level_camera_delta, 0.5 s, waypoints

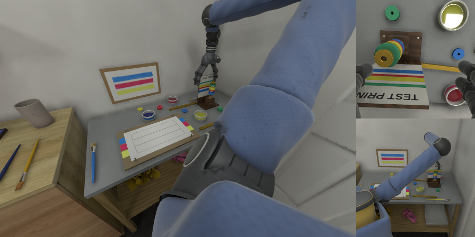R 196 293 822, -1 100 0, -87 -1 -49, 137, tips 0 -81 177, 15 78 179, -15 79 179. Base. Head -63 37. Camera 504, 0 61 79, 100 0 0

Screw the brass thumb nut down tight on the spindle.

R513500502500500500467t500514500i500478499m500479499 B500500500
